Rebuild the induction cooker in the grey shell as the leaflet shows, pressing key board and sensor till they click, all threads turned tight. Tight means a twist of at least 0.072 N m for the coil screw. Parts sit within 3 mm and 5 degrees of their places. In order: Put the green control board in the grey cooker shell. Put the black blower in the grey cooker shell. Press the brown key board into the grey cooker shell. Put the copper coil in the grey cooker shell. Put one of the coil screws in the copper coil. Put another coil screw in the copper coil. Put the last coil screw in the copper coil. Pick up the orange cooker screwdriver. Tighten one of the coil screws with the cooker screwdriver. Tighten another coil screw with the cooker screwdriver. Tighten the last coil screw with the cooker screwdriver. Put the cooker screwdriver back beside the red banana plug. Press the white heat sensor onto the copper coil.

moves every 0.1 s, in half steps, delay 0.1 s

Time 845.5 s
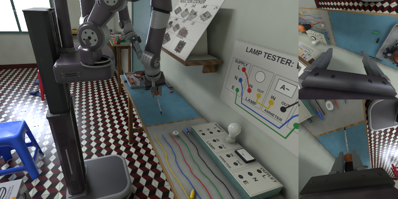C530 R509608448518590539404524489026e501487425 L488583527546582466495541591094e441470537

L517494441521548486500
L516494437518550485500
L512494437518550485500
R497498499502500499500 L514494436518548485500
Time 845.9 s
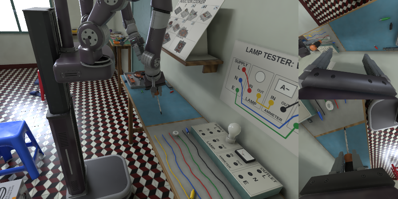C530 R509608448518590539404524489026e501487425 L492582513541583463533524591094e443470529

L515494433518548485500
R498498501 L513494430518550485491
L512494426517550483500
L511494424516548484485
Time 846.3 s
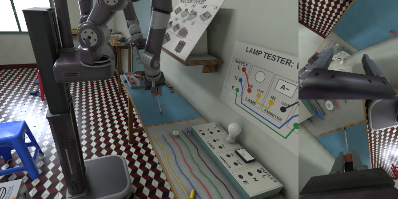C530 R509608448519590540404524490026e501487425 L495581498536585461567506574085e443470521

L511494422516550484500e511504466
L512492419515550482489e515504465
L513492415513550483500e515506463
Re498500501 L511494416514548485491e518506460
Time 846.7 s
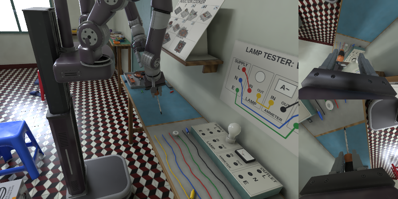C530 R509608448519590540404524490026e501487425 L498580479531586459589488543064e445471513

L510494420514546485500
L510494431510540486500
L505494460506524492500
hold
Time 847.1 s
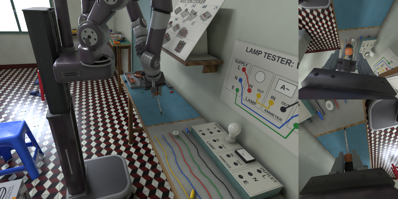C530 R509608448518590540404524490026e501487425 L500580463527587458596476511055e449472504

hold
L499498503
hold
hold
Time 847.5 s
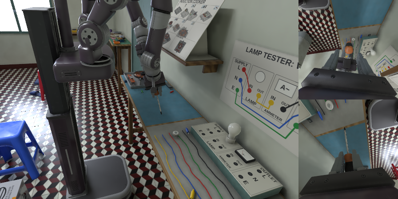C530 R509608448518590540404524490026e501487425 L500579463527587458596475510055e449472503

R496498501 L496498501
R495498504 L494496502
hold
hold
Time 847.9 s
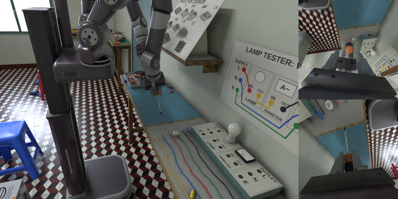C530 R509608448518590540404524490026e501487425 L500579463527587458596475510055e449472503

hold
hold
B500502500
B500510500
B500520500
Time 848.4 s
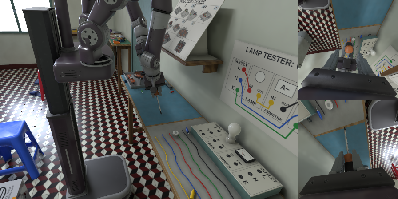C530 R509608448518590540404524490026e501487425 L500579463527587458596475510055e449472504

L495498510 B500531500
B500540500
B500549500
B499555500
